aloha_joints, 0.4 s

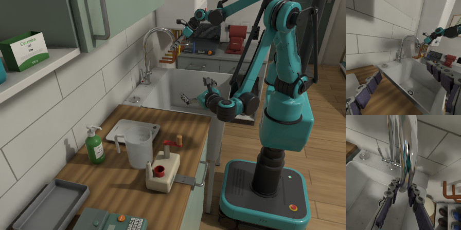R joints 9 19 120 16 51 155, 692 -224 537, 65 12 -75, 18 -98 0, 22. L joints 52 29 156 86 101 111, 448 303 552, 66 -75 -7, -68 -63 38, 116. Torso joints 162. Camera 235 1313 1089, 24 -79 -56, -96 -28 -2
[0.905, 0.499, 2.722, 1.501, 1.759, 1.946, 1.00, 0.153, 0.333, 2.088, 0.279, 0.897, 2.704, 0.19, 0.162]

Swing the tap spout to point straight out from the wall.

[0.905, 0.499, 2.721, 1.500, 1.758, 1.946, 1.00, 0.020, 0.262, 2.098, 0.230, 0.915, 2.773, 0.13, 0.162]
